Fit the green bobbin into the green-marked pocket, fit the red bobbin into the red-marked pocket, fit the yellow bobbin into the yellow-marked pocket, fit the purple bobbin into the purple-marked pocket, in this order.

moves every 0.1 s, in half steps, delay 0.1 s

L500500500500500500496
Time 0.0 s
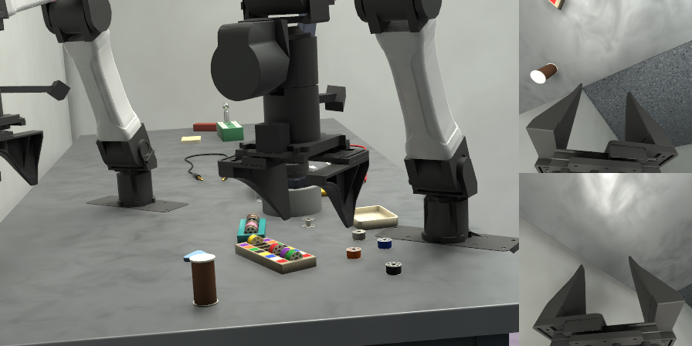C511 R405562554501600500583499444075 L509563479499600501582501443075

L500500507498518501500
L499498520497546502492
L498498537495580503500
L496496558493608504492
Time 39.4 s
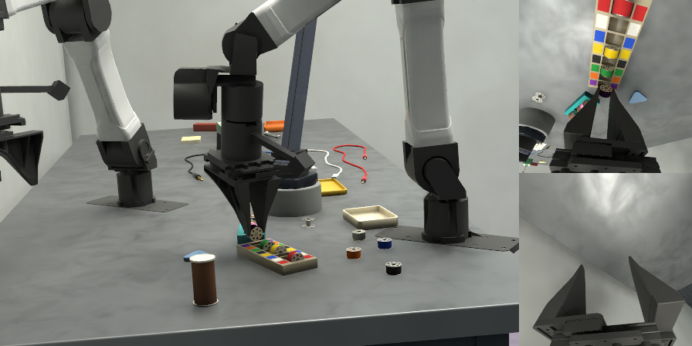C511 R405562554501600500583499444075 L489581543489598515411497454020

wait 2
L501506504502500499500
L498502508504500499500
L498504508505500497500
L499508506
L499514503503500493500
L503518501500500493500
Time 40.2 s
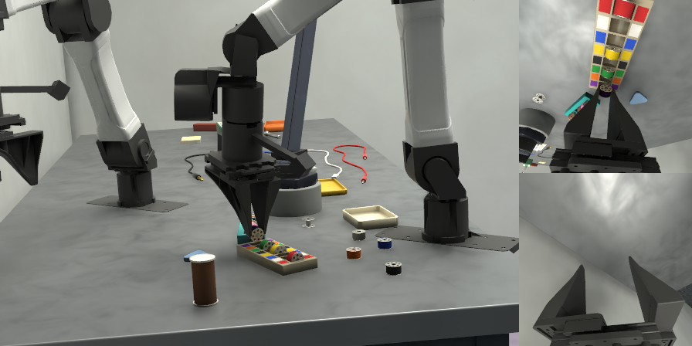C511 R405562554501600500583499444075 L489581543490598516411498454020

L504510495496500493500
L505498489493500497500
L504492488
L505494489
L504502492495500496500
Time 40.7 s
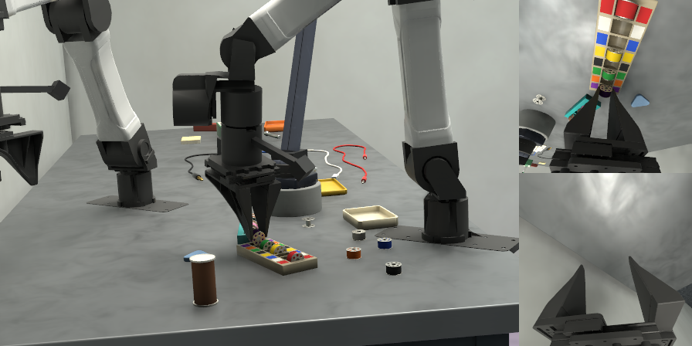C511 R405562554501600500583499444075 L490583543492598515411500454020

L507510496496500493500
L504514499500500493500
L502516503
L502516503501500494500
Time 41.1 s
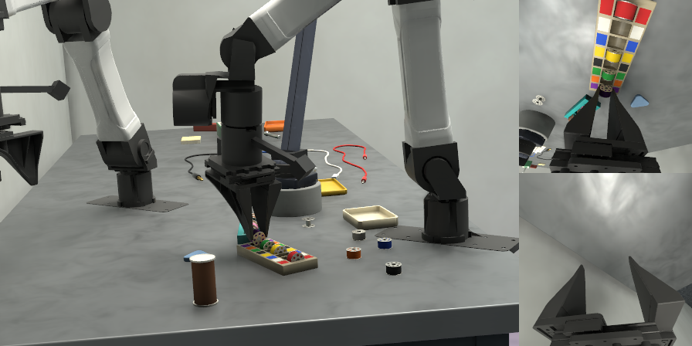C511 R405562554501600500583499444075 L490583542492599515411500454020

L501512502
hold
hold
L499510498490498499500
L498514497481498501500
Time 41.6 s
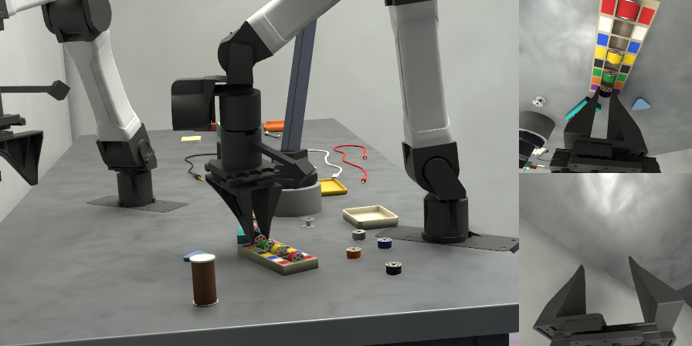C511 R405562554501600500583499444075 L490584543494599515411501454020

L499518498
L501522502484498498500
hold
L503516498496498498500
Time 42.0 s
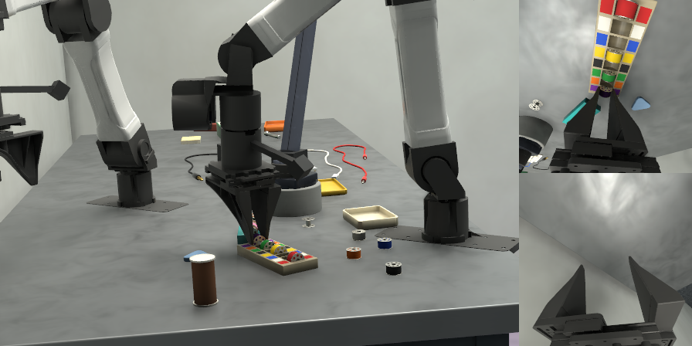C511 R405562554501600500583499444075 L490584543493599509411498454020

L501504497498498501500
L496494498499500503510
L496492498
hold
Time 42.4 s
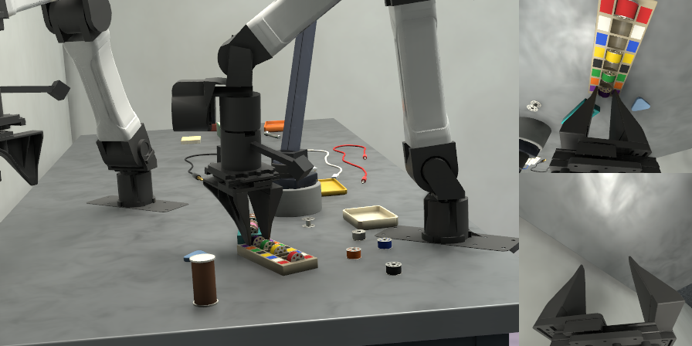C511 R405562554501600500583499444075 L489585543493599508411497454030

L497492499
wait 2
L503482501
L509470499497500499500
L516456499498500497500
L521438496497500495507
L524412482494502494500
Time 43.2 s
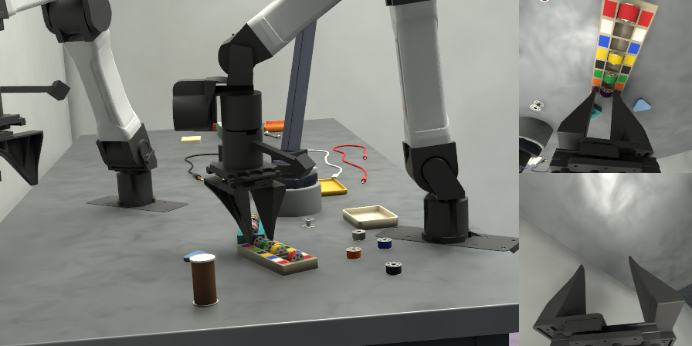C511 R405562554501600500583499444075 L491583543495600508411499454036

L524392465493504493517
L527380446489504491500
L527374432486504490515
L525384426484504491500
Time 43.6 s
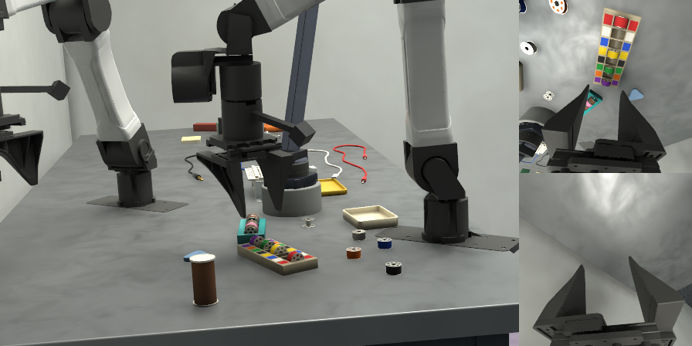C511 R405562554501600500583499444075 L491570538495600506411499454068

L523400430484504494507
L517430443487504494500
L510458457491502494500
L503478472
